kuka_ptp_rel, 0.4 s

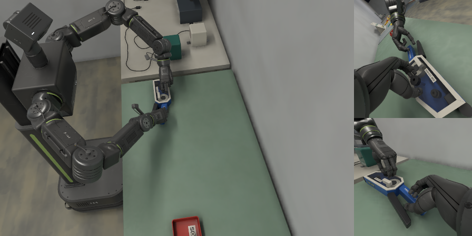R joints 101 57 -123 119 -125 14 -95, 484 -95 45, -11 63 -77, 97 23 5, 22, tips 13 22 105, 20 57 105, 5 57 105, -8 33 56, -18 33 50. L joints 100 32 -112 87 128 -49 -53, 527 53 51, 0 3 -100, 1 100 3, 35, tips 13 -15 105, 20 -63 105, 5 -63 105, -8 -34 51, -18 -33 47. Torso joints 605. Base. Camera 538 -912 1080, 2 60 -80, 99 -12 -6

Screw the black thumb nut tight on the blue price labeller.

R: PTP_REL {A1 0.07, A2 -0.06, A3 -0.08, A4 -0.04, A5 0.05, A6 -0.04, A7 0.01}
R: GRIP(25.3)
L: PTP_REL {A1 21.80, A2 -15.03, A3 -30.04, A4 11.47, A5 -18.96, A6 28.70, A7 59.52}
L: GRIP(35.9)
L: SET_index({index_x 0.0, index_y -0.9, index_z 0.0})
L: SET_ring({ring_x 0.1, ring_y 0.2, ring_z 2.3})
L: SET_little({little_x 0.3, little_y 0.2, little_z 1.2})
